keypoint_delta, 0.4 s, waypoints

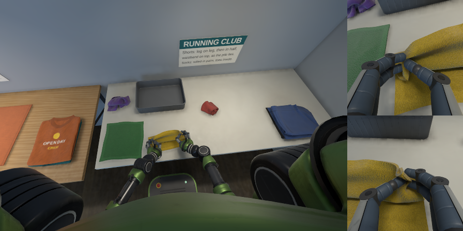R 55 891 349, -24 48 85, 96 -4 29, 0, tips 0 -7 141, 12 7 144, -12 8 145. L -142 893 291, -22 58 79, 96 28 6, 0, tips 0 6 141, 12 -7 144, -12 -9 144. Base. Camera 1740, 0 87 49, 100 0 0

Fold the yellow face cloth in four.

R500505500500498500500498500t500522487i500482490m500480489 L500504498500500500500500500t500478487i500518490m500520490 B500500500
